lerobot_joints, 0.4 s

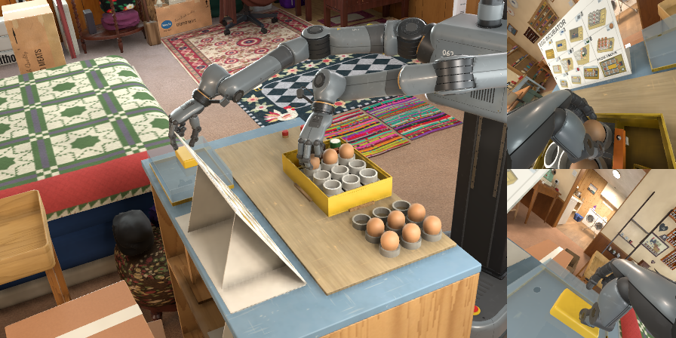R joints 62 72 -68 59 73 -37 30, 735 -572 902, 17 -5 -98, 93 -31 18, 22, tips 16 20 123, 26 72 125, 6 44 75, -13 40 67. L joints 104 -3 -93 71 71 -84 117, 524 -241 875, -2 -1 -100, -94 -33 3, 40, tips 17 -17 124, 26 -72 125, 6 -75 125, -14 -43 56. Torso joints 560. Base. Camera 1538 758 1704, -54 -67 -51, -74 66 -9
{"right_j1.pos": 62.1, "right_j2.pos": 72.4, "right_j3.pos": -68.0, "right_j4.pos": 59.5, "right_j5.pos": 72.8, "right_j6.pos": -36.8, "right_j7.pos": 30.2, "right_grip.pos": 22, "right_thumb_x.pos": 16.4, "right_thumb_y.pos": 20.1, "right_thumb_z.pos": 123.2, "right_index_x.pos": 25.8, "right_index_y.pos": 72.3, "right_index_z.pos": 125.1, "right_middle_x.pos": 5.6, "right_middle_y.pos": 44.0, "right_middle_z.pos": 74.7, "right_ring_x.pos": -13.1, "right_ring_y.pos": 40.3, "right_ring_z.pos": 66.5, "left_j1.pos": 104.0, "left_j2.pos": -2.6, "left_j3.pos": -92.9, "left_j4.pos": 70.9, "left_j5.pos": 71.5, "left_j6.pos": -84.3, "left_j7.pos": 117.0, "left_grip.pos": 41, "left_thumb_x.pos": 16.8, "left_thumb_y.pos": -17.3, "left_thumb_z.pos": 123.7, "left_index_x.pos": 25.9, "left_index_y.pos": -72.5, "left_index_z.pos": 124.7, "left_middle_x.pos": 5.6, "left_middle_y.pos": -74.7, "left_middle_z.pos": 124.8, "left_ring_x.pos": -13.5, "left_ring_y.pos": -42.6, "left_ring_z.pos": 56.5, "t1.pos": 559.9, "forward.pos": 0.0, "left.pos": 0.0, "turn_left.pos": 0.0}

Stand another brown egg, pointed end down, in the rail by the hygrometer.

{"right_j1.pos": 62.1, "right_j2.pos": 72.4, "right_j3.pos": -68.0, "right_j4.pos": 59.6, "right_j5.pos": 72.8, "right_j6.pos": -36.8, "right_j7.pos": 30.3, "right_grip.pos": 23, "right_thumb_x.pos": 16.5, "right_thumb_y.pos": 20.3, "right_thumb_z.pos": 123.3, "right_index_x.pos": 25.7, "right_index_y.pos": 72.1, "right_index_z.pos": 125.1, "right_middle_x.pos": 5.6, "right_middle_y.pos": 44.2, "right_middle_z.pos": 75.0, "right_ring_x.pos": -13.2, "right_ring_y.pos": 40.3, "right_ring_z.pos": 66.6, "left_j1.pos": 104.7, "left_j2.pos": -2.0, "left_j3.pos": -92.0, "left_j4.pos": 71.4, "left_j5.pos": 71.8, "left_j6.pos": -85.1, "left_j7.pos": 116.6, "left_grip.pos": 54, "left_thumb_x.pos": 16.7, "left_thumb_y.pos": -12.8, "left_thumb_z.pos": 123.7, "left_index_x.pos": 26.9, "left_index_y.pos": -79.5, "left_index_z.pos": 124.7, "left_middle_x.pos": 5.6, "left_middle_y.pos": -80.4, "left_middle_z.pos": 124.8, "left_ring_x.pos": -13.5, "left_ring_y.pos": -41.0, "left_ring_z.pos": 62.6, "t1.pos": 559.9, "forward.pos": 0.0, "left.pos": 0.0, "turn_left.pos": 0.0}
